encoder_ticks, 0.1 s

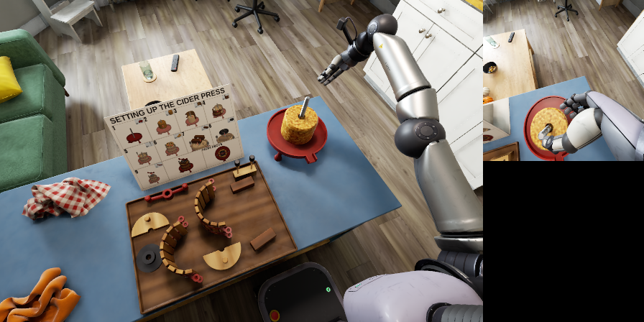R joints 105 16 66 7 129 86 -124, 675 -201 314, -3 74 -67, 55 -55 -63, 53, tips 13 6 104, 18 72 105, 3 72 105, -10 73 102. Torso joints 729. Base. Camera 203 265 850, 46 -18 -87, -37 -93 0
3239,2226,2804,2131,3511,3028,635,53,13,6,104,18,72,105,3,72,105,-10,73,102,729,0,0,2048

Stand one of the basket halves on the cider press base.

3237,2222,2806,2122,3510,3031,632,53,13,6,104,18,72,105,3,72,105,-10,73,102,729,0,0,2048
